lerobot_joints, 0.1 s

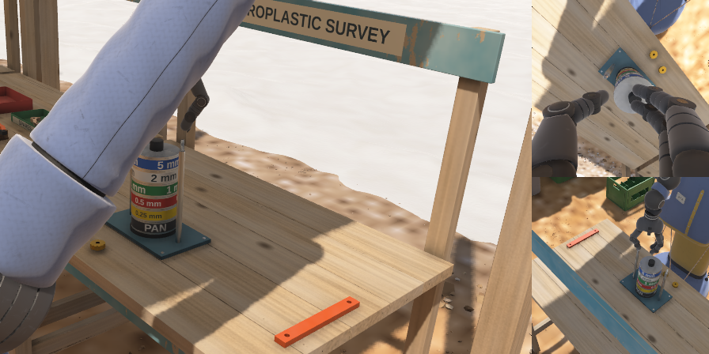R joints 140 9 -112 99 -69 46 52, 662 98 280, 0 0 -100, -60 80 0, 37, tips 0 -31 177, 15 29 178, -15 30 178. Torso joints 467. Base. Camera -196 -837 652, 74 58 -36, 64 -76 9
{"j1.pos": 139.6, "j2.pos": 9.4, "j3.pos": -112.0, "j4.pos": 99.3, "j5.pos": -69.1, "j6.pos": 45.8, "j7.pos": 52.2, "grip.pos": 24, "thumb_x.pos": 0.0, "thumb_y.pos": -30.5, "thumb_z.pos": 176.5, "index_x.pos": 15.2, "index_y.pos": 29.0, "index_z.pos": 177.8, "middle_x.pos": -15.2, "middle_y.pos": 29.5, "middle_z.pos": 178.3, "t1.pos": 466.9, "forward.pos": 0.0, "left.pos": 0.0, "turn_left.pos": 0.0}

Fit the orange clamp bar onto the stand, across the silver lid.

{"j1.pos": 141.0, "j2.pos": 13.2, "j3.pos": -112.9, "j4.pos": 101.5, "j5.pos": -70.3, "j6.pos": 46.3, "j7.pos": 53.6, "grip.pos": 25, "thumb_x.pos": 0.0, "thumb_y.pos": -30.7, "thumb_z.pos": 176.5, "index_x.pos": 15.2, "index_y.pos": 29.1, "index_z.pos": 177.7, "middle_x.pos": -15.2, "middle_y.pos": 30.0, "middle_z.pos": 178.2, "t1.pos": 466.9, "forward.pos": -0.1, "left.pos": 0.1, "turn_left.pos": 0.0}
